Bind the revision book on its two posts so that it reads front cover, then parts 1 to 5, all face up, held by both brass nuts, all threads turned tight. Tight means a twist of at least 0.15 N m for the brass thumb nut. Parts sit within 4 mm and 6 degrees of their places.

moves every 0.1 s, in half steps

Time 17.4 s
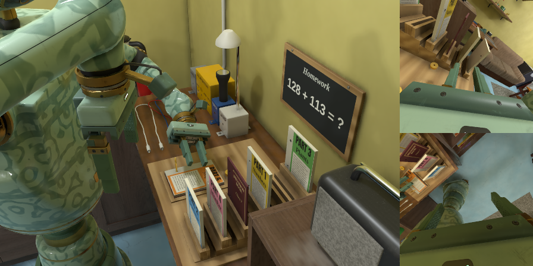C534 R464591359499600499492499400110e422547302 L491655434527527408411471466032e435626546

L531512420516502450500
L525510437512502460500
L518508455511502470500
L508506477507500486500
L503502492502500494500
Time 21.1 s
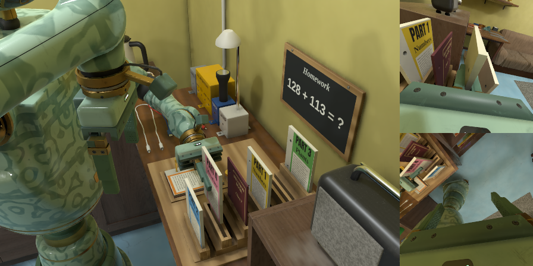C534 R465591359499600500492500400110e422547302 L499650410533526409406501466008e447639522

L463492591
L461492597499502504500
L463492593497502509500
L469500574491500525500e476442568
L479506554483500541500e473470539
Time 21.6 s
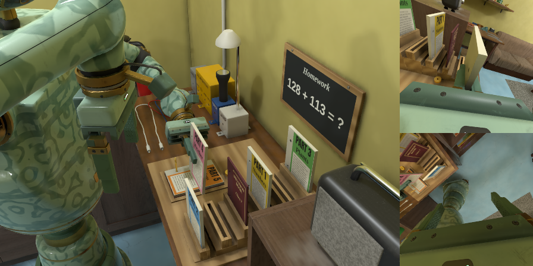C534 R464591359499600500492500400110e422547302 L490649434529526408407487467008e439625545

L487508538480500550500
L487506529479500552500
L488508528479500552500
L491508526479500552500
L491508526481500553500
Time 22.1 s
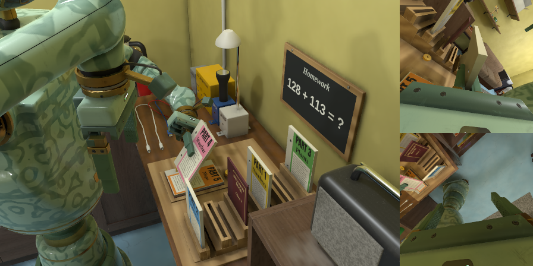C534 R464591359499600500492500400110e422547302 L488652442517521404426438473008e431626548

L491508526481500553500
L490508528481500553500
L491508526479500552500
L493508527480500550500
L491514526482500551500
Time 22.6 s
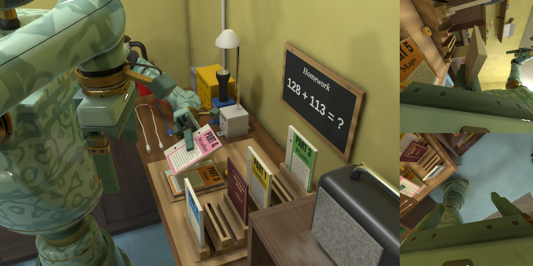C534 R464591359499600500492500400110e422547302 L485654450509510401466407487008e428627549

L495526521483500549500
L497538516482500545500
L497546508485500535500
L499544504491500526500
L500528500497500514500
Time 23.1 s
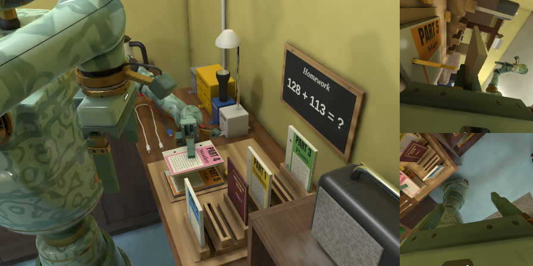C534 R465591359499600500492500400110e422547302 L484665453507501400499400499008e427632545

L500510500
L498500499500500500500
hold
hold
L500500500
hold
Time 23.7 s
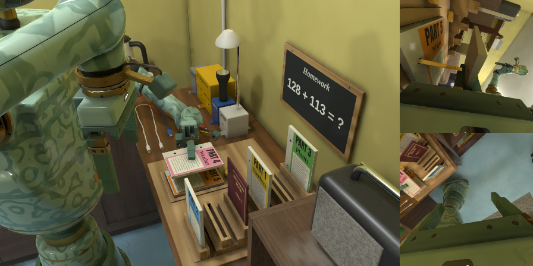C534 R465591359499600500492499400110e422547302 L484666453507501400500400499008e427633544

L500500500
L500508500
L498516499
L498518499
L500514500
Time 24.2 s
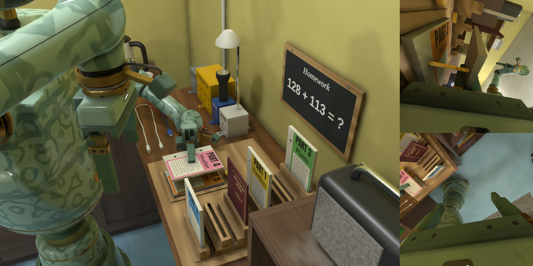C534 R465591359499600500492499400110e422547302 L484669453507501400500400499008e427634543

L500508500
hold
hold
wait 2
L500502500506500502540
L501506498509500503540
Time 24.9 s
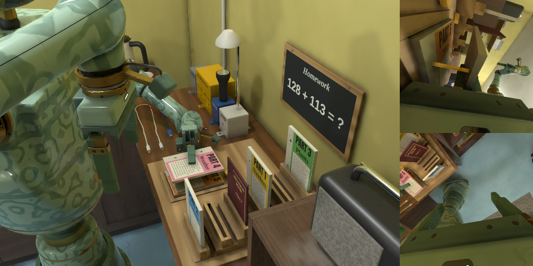C534 R465591359499600500492499400110e422547302 L484670453507503400501400497008e427634543

L501508498511500504540
L499508497513500505515
L499506497513500505500
L501504498509500503504
hold
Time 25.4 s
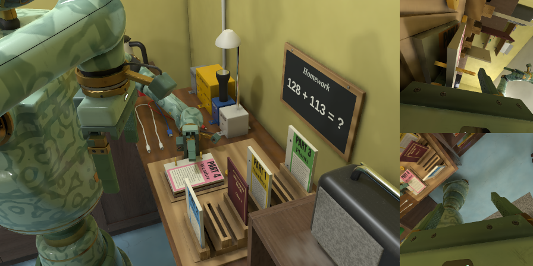C534 R464591359499600500492499400110e422547302 L485672452507514401504401486057e429631545

L498502506502500501500
L487502531
L475500565
L465500594
L465494598501500498475
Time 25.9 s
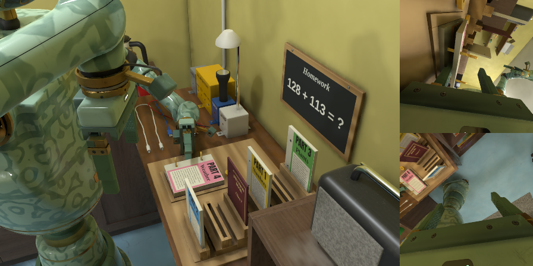C534 R464591359499600500492500400110e422547302 L480672464507515401505401485057e424626551

L494464553505502479500
L525432500512504460500
L548422472516504448500
L558426468516504444500
L569436467516506444500
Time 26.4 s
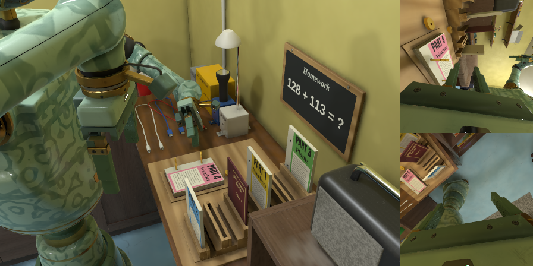C534 R464591359499600500492500400110e422547302 L488657466511522403469408476032e425617556

L577448464516504444500
L589462459515504446500
L596472458515504446500
L598478456515502446500
L600482457516502448500
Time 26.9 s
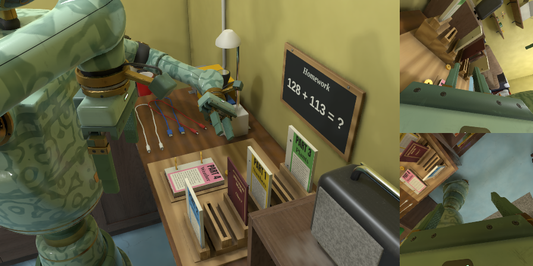C534 R465591359499600499492499400110e422547302 L512646455520527406427440468032e441622546

L600484457516502448500
L600484457514502448500
L598484458514502448500
L595484459516502450500
L578486466512502460500
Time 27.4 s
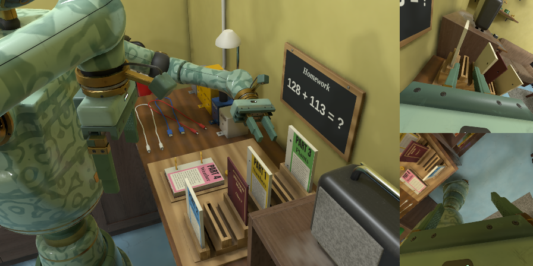C534 R465591359499600499492499400110e422547302 L538642443529527408407485466032e459625528

L556490475508502471500
L530496487505500485500
L510500497502498494500
hold
hold
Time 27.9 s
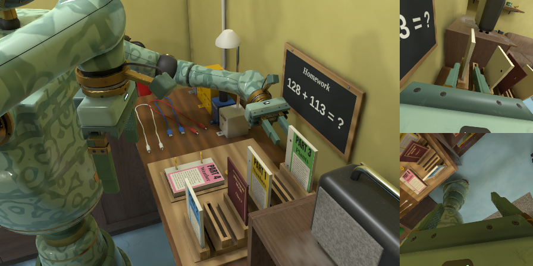C534 R464591359499600500492499400110e422547302 L546640439532526409406500467032e464624521

L500500500
hold
L501500496
L508506477
L515512457
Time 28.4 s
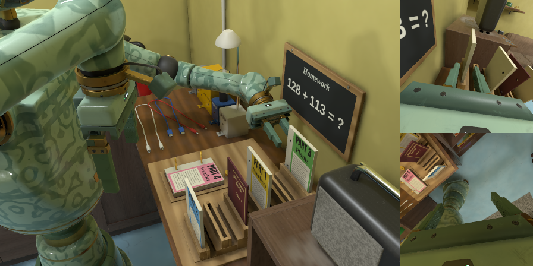C534 R464591359499600500492499400110e422547302 L547642436532526409406500466032e465624519

L521516442
L523518436
L523516442
L518514455
L509506475
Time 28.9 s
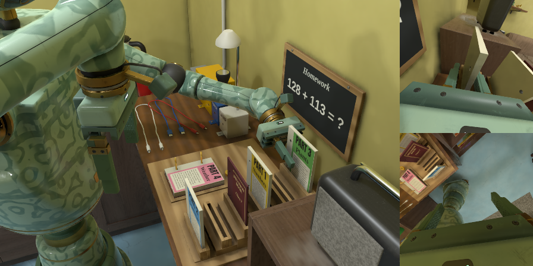C534 R465591359499600500492499400110e422547302 L552646421532526409406500467032e470624504

L503502491
hold
hold
L497500501500500500468
hold
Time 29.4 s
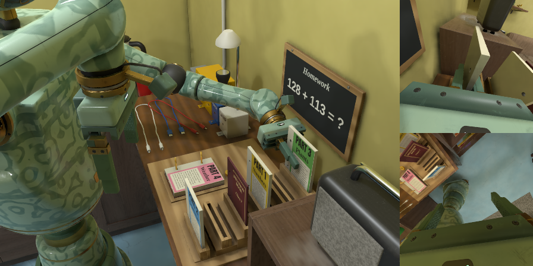C534 R465591359499600500492500400110e422547302 L553646421532526409406500466014e471624503

hold
hold
L500494500
L500474500
L500452500
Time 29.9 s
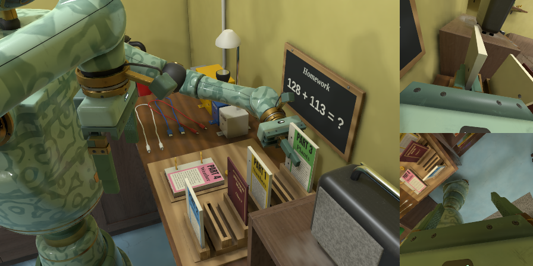C534 R465591359499600500492500400110e422547302 L552643421532526409406499466008e471623504

L499448502
L499454502
L500472500
hold
hold
hold
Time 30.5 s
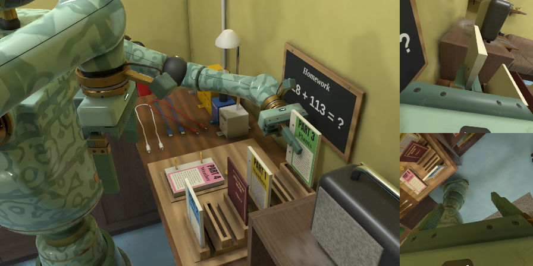C534 R465591359499600500492500400110e422547302 L553635421532526409406500466008e472620507

hold
hold
L497498501
hold
L498498499
L498498499
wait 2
L489498526496500499500
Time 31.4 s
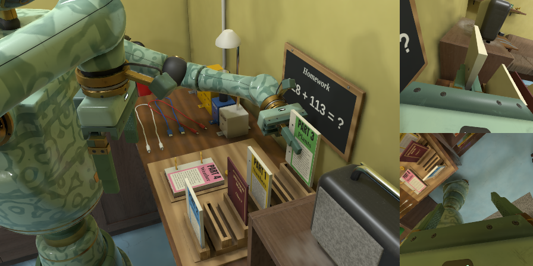C534 R465591359499600500492500400110e422547302 L552635421532526409406500466008e472620507

L479496554494500498500
L470494578491500497500
L464496589487500495500
L458498593486502497500
L452500587486502504500
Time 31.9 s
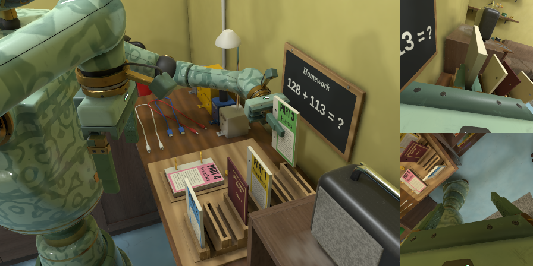C534 R465591359499600500492500400110e422547302 L545635441533517407406499466008e461625523

L440510555484502522500
L429524519483504541500
L427530497484504552500
L427530489485504554500
L426530488485506554500
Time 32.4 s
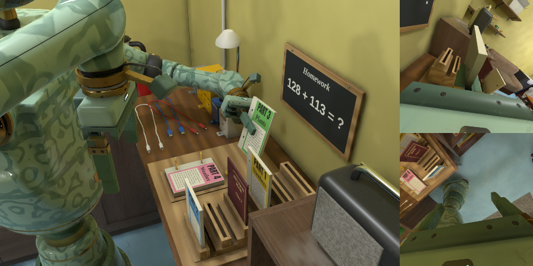C534 R465591359499600500492500400110e422547302 L527641448526515405413461470008e449628534

L425528490484506556500
L425528497485504554500
L423530502485504554500
L420528510483504553500
L420526516483504553500
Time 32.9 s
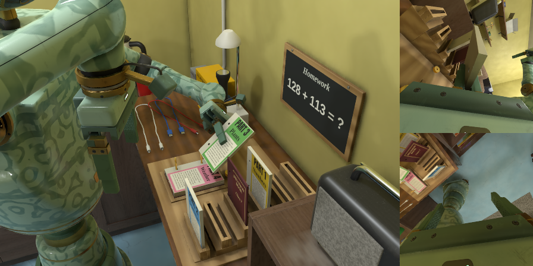C534 R465591359499600500492500400110e422547302 L506649448515512402444419481008e439629541

L419526520485504554500
L421530519486506552500
L431540514484504550500
L446550508484502545500
L464550504487502536500
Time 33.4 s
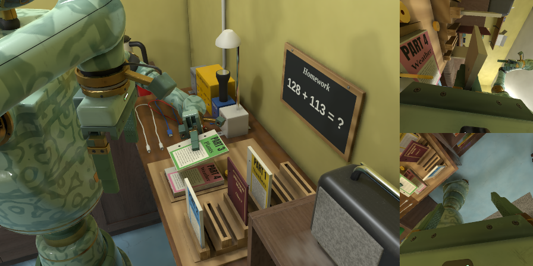C534 R464591359499600500492500400110e422547302 L487659453508505400488401494008e427630546

L477544498491502525500
L491528497495500513500
hold
hold
hold
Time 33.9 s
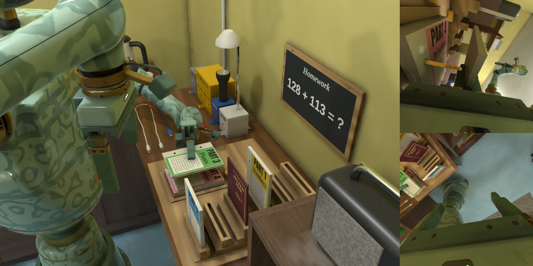C534 R464591359499600500492500400110e422547302 L484665453508501400500400499008e426633544

L499508502
L499518502
L498518499
L500514500
hold
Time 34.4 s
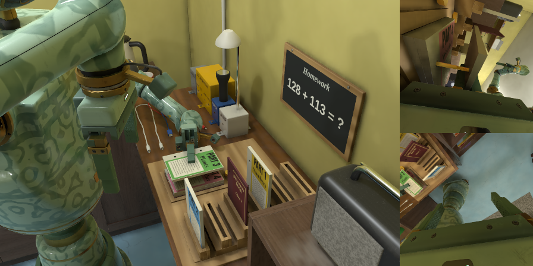C534 R465591359499600500492499400110e422547302 L484669453507501400500400499008e426635542

L500502500
hold
hold
L500502500506500502529
L501506498509500503500
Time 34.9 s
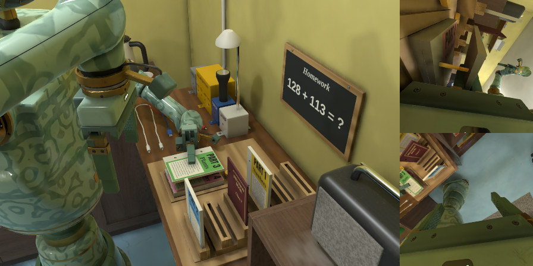C534 R464591359499600500492499400110e422547302 L484670453507504400501400496026e426634542

L501506498511500504500
L499506497513500505500
L499506497511500504500
L500506500509500503504
hold
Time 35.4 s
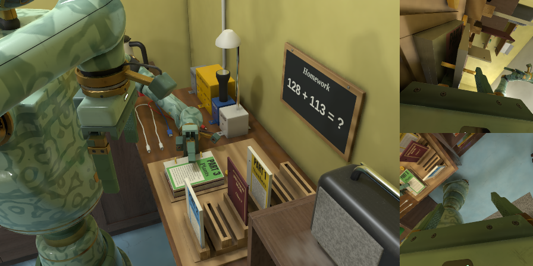C534 R464591359499600500492499400110e422547302 L484672452507515401504401486041e428632544

L498500506
L486500533
L475498565
L466498590
L462492595501500498491
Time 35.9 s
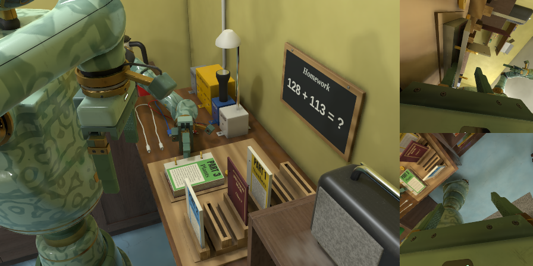C534 R464591359499600500492500400110e422547302 L479672468507515401504401485041e423626551

L474464556505502480500e476440543
L488436509512504462500e487442536
L495430479516504450500e491452526
L497436467515504446500
L500450458515504446500
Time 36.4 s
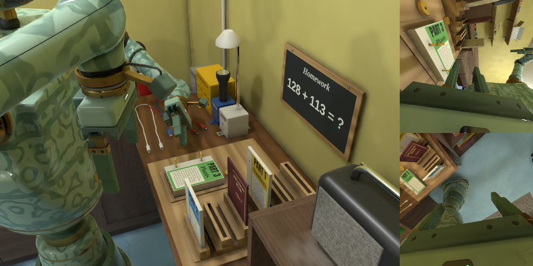C534 R464591359499600500492500400110e422547302 L477656467512522403465410475032e419612559

L504468446515504446500
L508486431515504446500
L509502420516504448500
L510512412517504447500
L511518410514504448500
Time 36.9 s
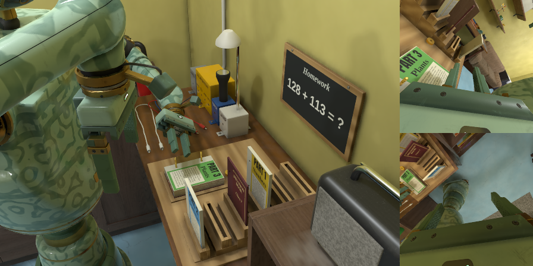C534 R464591359499600499492499400110e422547302 L478655449520527406428439467032e424619555

L510516423512504455500
L509514438511502464500
L507514443512502466500e551512471
L506514441512504466500e529534461
L507512439510504465500
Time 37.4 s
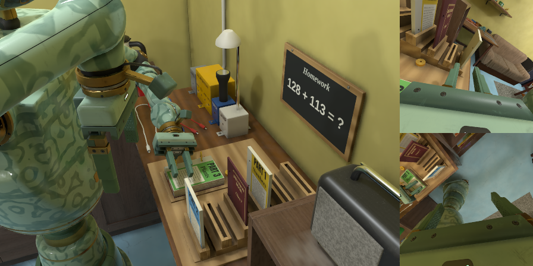C534 R465591359499600499492499400110e422547302 L481658428527527407409476467032e435628545

L510512442510502465500
L510510448509500467500
L507510456508500471500
L504506472507500481500
L501502490
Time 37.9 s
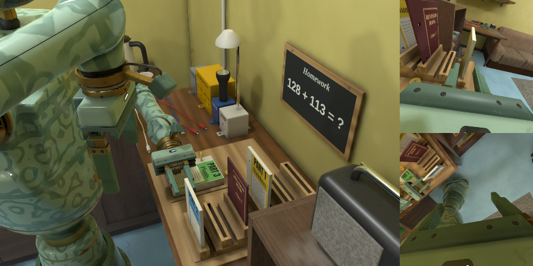C534 R465591359499600500492500400110e422547302 L482661417532526409406500467032e432641531

hold
hold
hold
hold
L505504485
L511508468
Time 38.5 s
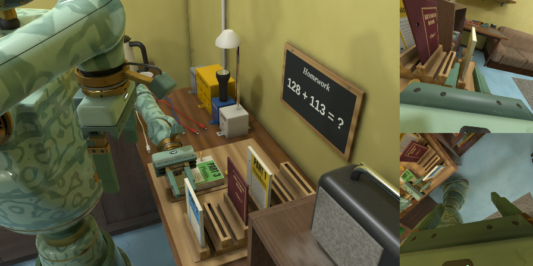C534 R464591359499600500492499400110e422547302 L483661415532526409406500467032e432642530

L515510457
L516512455
L514510460
L511508470
L505504485
